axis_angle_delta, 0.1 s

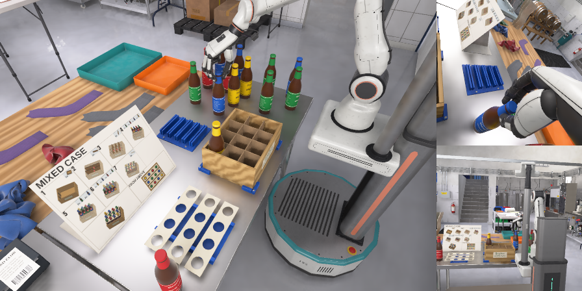R 651 90 212, -1 0 -100, 71 70 -1, 21, tips 22 47 175, 34 89 177, 9 90 178, -14 58 83, -30 58 75. Base. Camera 137 1034 859, 34 -61 -71, -88 -48 0

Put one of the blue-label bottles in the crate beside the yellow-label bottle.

position: 0.0 0.0 3.1; rotation: -0.12 -0.99 0.01 0.1; gripper: 0.6; thumb: 0.2 2.8 -1.0; index: -0.3 -1.3 -0.4; middle: 0.0 -1.6 -0.6; ring: 0.0 0.2 -0.3; little: 0.0 0.1 -0.2
base: 0.0 0.0 0.0
